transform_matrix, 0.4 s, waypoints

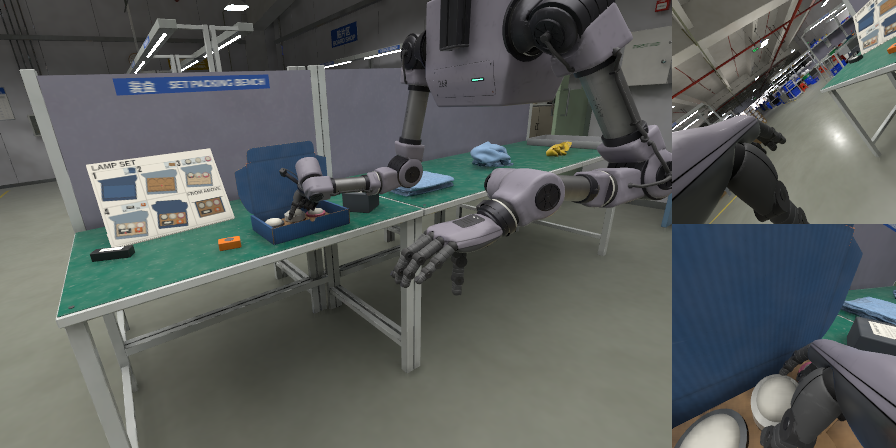R 409 -447 43, 40 -27 -88, -63 -78 -4, 45, tips 15 6 124, 24 86 125, 5 45 62, -12 43 55, -28 40 51. L 360 281 110, 41 -3 -91, -90 14 -41, 96, tips 15 12 123, 26 -105 124, 5 -106 125, -16 -106 122, -40 -102 103. Base. Camera 677 728 410, -31 -89 -33, -93 36 -7
right matrix: 0.668 -0.628 0.398 0.409 -0.567 -0.777 -0.273 -0.447 0.481 -0.044 -0.876 0.043; gripper: 0.045; thumb: 0.015 0.006 0.124; index: 0.024 0.086 0.125; middle: 0.005 0.045 0.062; ring: -0.012 0.043 0.055; little: -0.028 0.040 0.051
left matrix: -0.138 -0.902 0.408 0.360 -0.990 0.138 -0.028 0.281 -0.031 -0.408 -0.912 0.110; gripper: 0.096; thumb: 0.015 0.012 0.123; index: 0.026 -0.105 0.124; middle: 0.005 -0.106 0.125; ring: -0.016 -0.106 0.122; little: -0.040 -0.102 0.103
base: 0.000 0.000 0.000

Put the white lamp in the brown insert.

right matrix: 0.668 -0.628 0.400 0.409 -0.567 -0.777 -0.272 -0.447 0.482 -0.045 -0.875 0.035; gripper: 0.030; thumb: 0.017 0.022 0.124; index: 0.023 0.070 0.124; middle: 0.005 0.044 0.063; ring: -0.012 0.042 0.056
left matrix: -0.138 -0.903 0.408 0.360 -0.990 0.138 -0.028 0.281 -0.031 -0.408 -0.912 0.109
base: 0.001 0.000 0.000
